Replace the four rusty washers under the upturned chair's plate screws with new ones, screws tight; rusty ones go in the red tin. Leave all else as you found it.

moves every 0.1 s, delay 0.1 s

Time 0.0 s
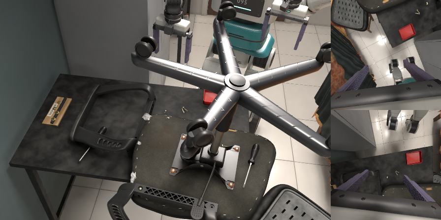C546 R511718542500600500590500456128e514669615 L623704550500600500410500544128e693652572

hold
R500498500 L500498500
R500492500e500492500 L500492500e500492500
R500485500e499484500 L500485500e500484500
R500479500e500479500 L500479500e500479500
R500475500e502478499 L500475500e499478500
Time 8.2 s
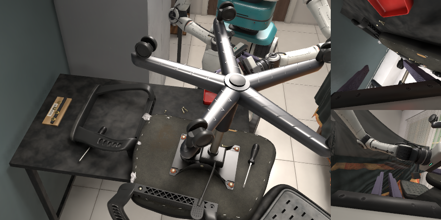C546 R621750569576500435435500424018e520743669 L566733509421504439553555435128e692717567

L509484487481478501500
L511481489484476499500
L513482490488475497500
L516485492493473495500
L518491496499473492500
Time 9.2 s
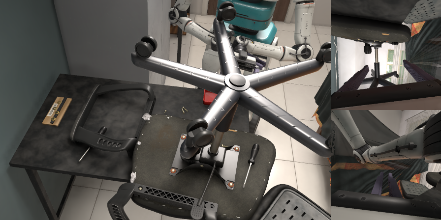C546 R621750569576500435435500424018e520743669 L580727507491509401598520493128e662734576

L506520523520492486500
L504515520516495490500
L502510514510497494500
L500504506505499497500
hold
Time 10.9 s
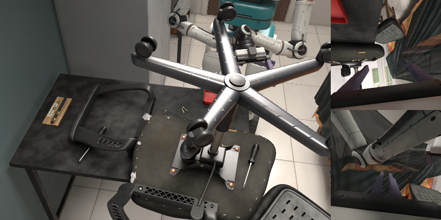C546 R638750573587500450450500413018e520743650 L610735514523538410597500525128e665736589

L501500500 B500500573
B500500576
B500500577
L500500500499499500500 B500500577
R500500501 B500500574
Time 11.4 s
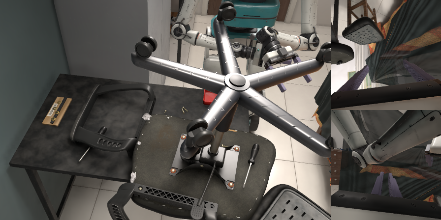C546 R661750584597500477477500403018e527743624 L651735520548538421586500551128e683736608

L500500500500500500500 B500500570
B500500564
L500500500 B500500558
L499500500 B500500550
R500500499 B500500540
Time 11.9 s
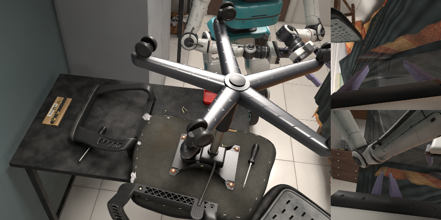C546 R678750599600500502502500400018e537743605 L685735534566537435570500571128e693736626

B500500529
R499500499 L499500499 B500500519
hold
L499500499 B507500501
B520500499
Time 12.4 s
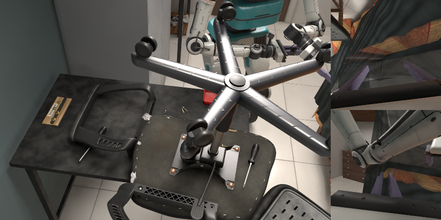C546 R683750605600500510510500400018e541743600 L694735540571537441564500577128e695736630

R500501498500501500500 B535500500
B547500500
B555500500
R501500500 B558500500
B555500501
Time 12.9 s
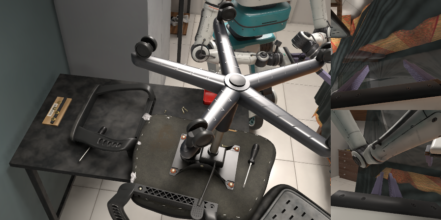C546 R689750586600500508508500400018e547743583 L701734521571537440564500577128e701736612

B547500500
B536500500
B523500500
hold
B500500497
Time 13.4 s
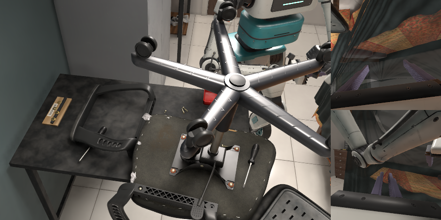C546 R698750563600500509509500400018e556743560 L709735499571538441564500577128e710736590

B498500491
B499500485
B500500479
B501500474
R499500499 L499500500 B501500469
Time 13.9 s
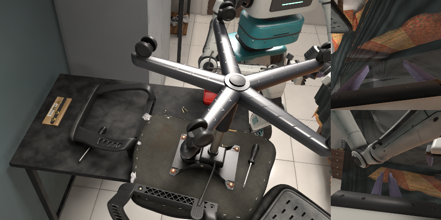C546 R695750560600500503503500400018e552743565 L702735495568537437568500573128e708736585

B501500463
B500500458
B500500453
B500500448
B500500443
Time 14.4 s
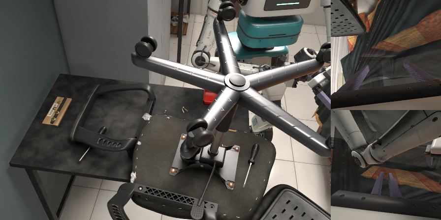C546 R686750551599500490490500401018e546743575 L685735486559537428577500563128e702736575

L499500499500501500500 B500500439
B500500436
B500500432
B500500429
B500500426
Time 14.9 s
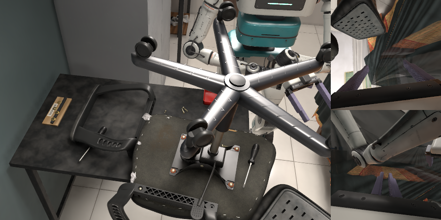C546 R666750537593500464464500407018e537743600 L647735475537537415592500540128e687736554

B500500423
B500500421
B500500419
B500500418
B500500417
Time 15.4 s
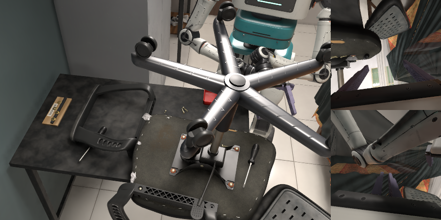C546 R640750529578500437437500422018e535743628 L603735475510537408599500511128e664736539

B500500416
B500500416
B500500416
B500500416
B500500417
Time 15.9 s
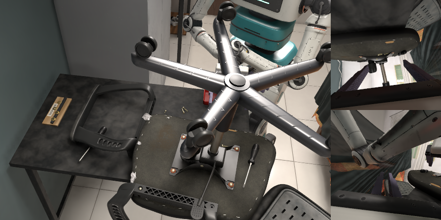C546 R610750529554500416416500446018e543743656 L558735490480537409598500478128e637736531

B500500419
B500500421
B500500424
B500500426
B500500428
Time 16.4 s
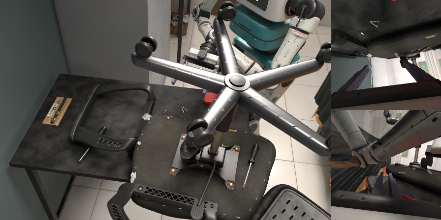C546 R584750538526500403403500474018e558743679 L523735516453537420586500450128e610736531

B500500432
B500500436
B500500439
B500500443
B500500448
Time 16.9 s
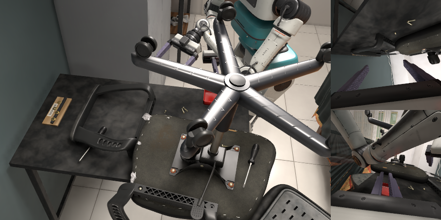C546 R567750550503500400400500497018e572743692 L502735542436537433573500431128e593736536

B500500453
B500500458
B500500463
L501500499 B500500468
B500500473
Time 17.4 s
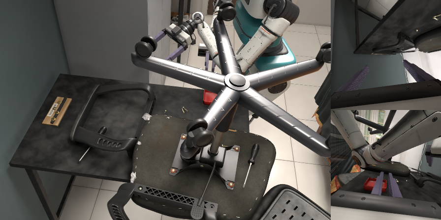C546 R555750562484500401401500516018e588743701 L490735567425537446558500419128e577736544

B500500479
B500500485
R500500499 L500500499 B500500491
hold
hold
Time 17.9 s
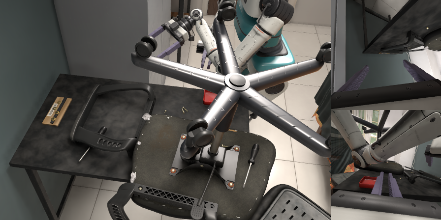C546 R552750566478500402402500522018e592743702 L487735575421537451553500415128e574736547

hold
hold
L506502485501498499460
L513505468502496497460
L516506458503496496460
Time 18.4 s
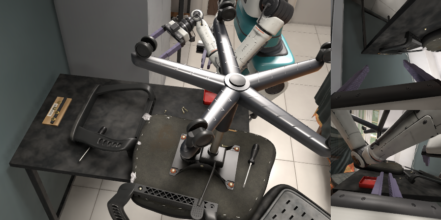C546 R552750566478500402402500522018e592743702 L490736568424540449556500417124e576737542

L517506454503495496460
L518506452504494495460
L518506452504494495466
L519506452504494496500
L519506452504494496500
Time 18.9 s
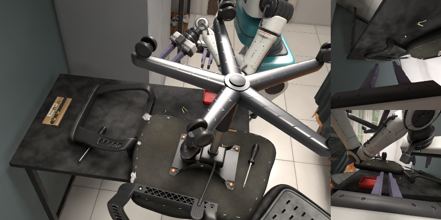C546 R552750566478500402402500522018e592743702 L500739542432550446563502423050e588736525

L519505452505494496500
L520505453505494496500
L522505454504494495500
L523504454504494495500e528489475
L524503455505494496500
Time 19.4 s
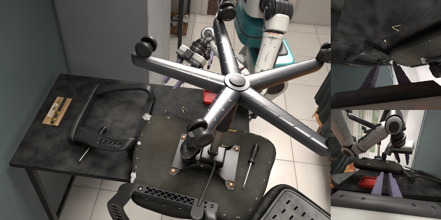C546 R552750566478500402402500522018e592743702 L512742516443560444571503430050e603731508

L526503456505494496500
L527502456505493496500
L529502457505493496500e534484484
L531502459504494496500e536486489
L532501459504494496500e536487493
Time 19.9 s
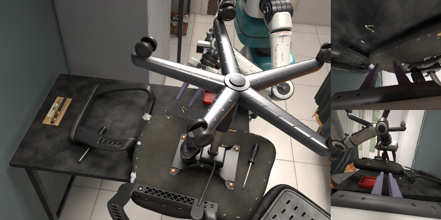C546 R552750566478500402402500522018e592743702 L526743495453569445578504438050e618723499

L533500460504493496500e535491499
L535500461503493496500e533496505
L536500462503493497500
L537500463503494497500
L538499464503494497500
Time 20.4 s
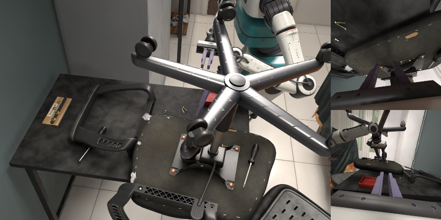C546 R552750566478500402402500522018e592743702 L548743472464576446585503448050e641719501

L538499465502494497500
L539500466502494497500
L539500466502495497500e518501513
L539499466502495497500
L539499466501495498500
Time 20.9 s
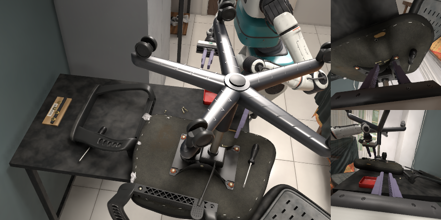C546 R552750566478500402402500522018e592743702 L569743453473581448590502457050e653719508

L539500467501495498500
L538500468501496498500
L531500474501497498500
L522500481500497499500
L511500490
